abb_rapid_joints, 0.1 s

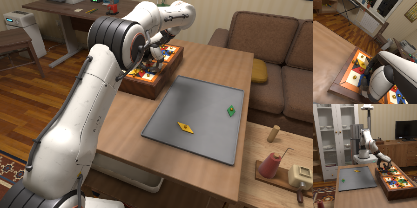R joints 18 46 56 8 94 -123, 745 -89 85, -1 -3 -100, 36 93 -3, 5, tips 24 48 154, 25 86 157, 9 62 105, -14 57 93, -31 56 85. Torso joints 342. Base. Camera -87 -218 578, 77 8 -63, 13 -99 3
MoveAbsJ [18.1,45.9,55.9,8.1,93.8,-122.8], vmax, fine, tool0;
g_MoveTo 4.8;
Set_thumb [24.3,47.7,154.4];
Set_index [25.1,86.1,156.5];
Set_middle [8.7,61.6,104.9];
Set_ring [-13.7,57.1,93.3];
Set_little [-30.6,55.8,84.7];
Set_torso [342.2];
Set_base [0.0,0.0,0.0];

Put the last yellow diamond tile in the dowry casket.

MoveAbsJ [18.1,45.7,55.7,7.9,94.1,-122.8], vmax, fine, tool0;
g_MoveTo 4.9;
Set_thumb [24.4,47.8,154.4];
Set_index [25.0,86.0,156.9];
Set_middle [8.5,61.8,105.1];
Set_ring [-13.7,57.0,92.6];
Set_little [-30.3,55.8,84.8];
Set_base [0.0,0.1,0.0];
